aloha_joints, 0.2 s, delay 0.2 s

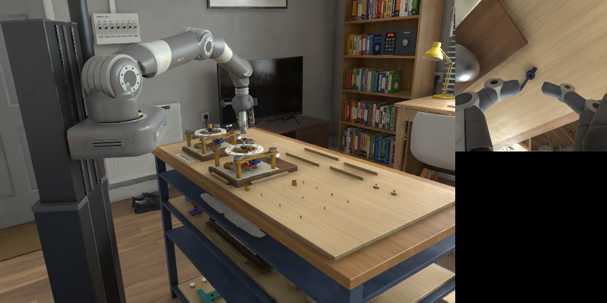R joints -58 73 11 41 -35 77 -38, 424 667 53, 3 0 -100, 13 99 0, 33, tips 0 -29 158, 30 125 157, 0 27 160, -30 123 159. Torso joints 835. Base. Camera 357 -942 461, -1 95 -30, 100 -1 -5
[-1.015, 1.283, 0.188, 0.718, -0.611, 1.348, -0.660, 0.21, 0.000, -0.029, 0.158, 0.030, 0.125, 0.157, 0.000, 0.027, 0.160, -0.030, 0.123, 0.159, 0.835, 0.000, 0.000, 0.000]

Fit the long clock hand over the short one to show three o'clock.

[-1.018, 1.299, 0.185, 0.706, -0.607, 1.341, -0.644, 0.16, 0.000, -0.025, 0.158, 0.030, 0.125, 0.157, 0.000, 0.022, 0.160, -0.030, 0.125, 0.156, 0.835, 0.000, 0.000, 0.000]
